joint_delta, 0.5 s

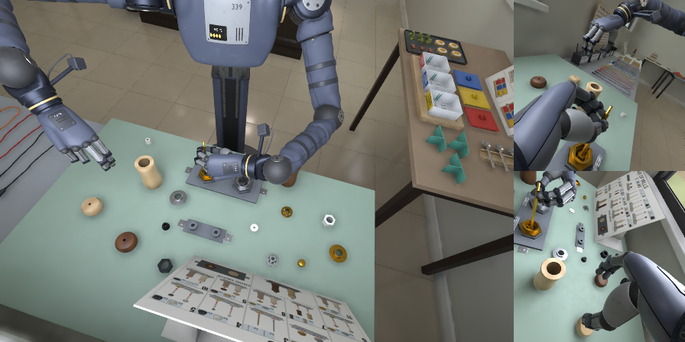R joints 114 79 -120 114 104 -46 -22, 471 -303 193, 0 0 -100, 64 77 0, 68, tips 15 5 124, 24 88 125, 7 88 125, -10 40 66, -22 39 59. L joints 36 21 -44 88 107 -73 -5, 408 -47 150, -74 -49 -45, -49 86 -13, 0, tips 16 -42 124, 22 -59 124, 5 -55 122, -10 -41 66, -21 -39 59. Torso joints 770. Base. Camera 847 41 711, -55 8 -83, 1 100 9

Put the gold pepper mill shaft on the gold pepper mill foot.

R500500500500500500500501i500501500m500500500r500500500l501500499 L506501503495504495500506t500504500i500496500m500496500r500500500l500500500 B500500500
